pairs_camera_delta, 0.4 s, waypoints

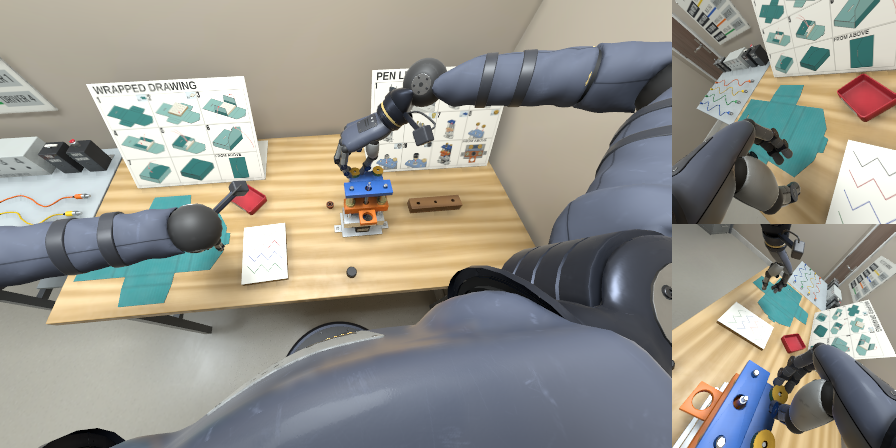R 46 -128 570, -2 50 87, -100 5 -6, 16, tips 16 30 124, 24 62 126, 6 61 125, -10 43 56, -22 42 51. L -291 42 564, 0 49 87, 85 46 -26, 30, tips 15 -24 124, 24 -70 125, 6 -69 125, -10 -40 67, -21 -39 60. Base. Head -21 61. Camera 644, 0 -49 -87

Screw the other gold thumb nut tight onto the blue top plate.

R: position x=+0 y=-1 z=-1 rotation rx=+0.2 ry=+3.3 rz=+6.5 grip=-15 thumb thumb_x=+3 thumb_y=+22 thumb_z=-7 index index_x=-2 index_y=-14 index_z=-5 middle middle_x=+0 middle_y=-10 middle_z=-5 ring ring_x=+0 ring_y=+0 ring_z=+0 little little_x=+0 little_y=+0 little_z=+0 | L: position x=+0 y=+0 z=+0 grip=+1 thumb thumb_x=+1 thumb_y=+1 thumb_z=+0 index index_x=+0 index_y=+0 index_z=+0 middle middle_x=-1 middle_y=+0 middle_z=+0 ring ring_x=+0 ring_y=+0 ring_z=+0 little little_x=+0 little_y=+0 little_z=+0 | base forward=+0 left=+0 turn_left=+0.0 | head pan=+0.1 tilt=+0.0
